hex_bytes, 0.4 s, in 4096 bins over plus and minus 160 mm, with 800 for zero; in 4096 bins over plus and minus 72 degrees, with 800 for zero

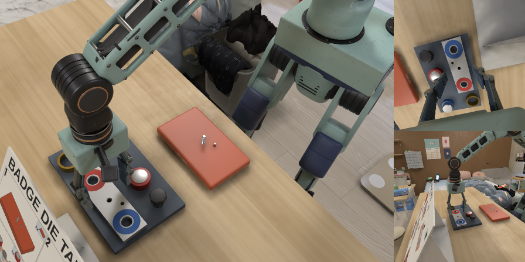R -123 685 389, 2 100 -1, -76 1 -65, 74. Camera 751, 6 78 62, 100 -8 0

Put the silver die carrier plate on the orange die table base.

84681288E7FF7FF7F2767
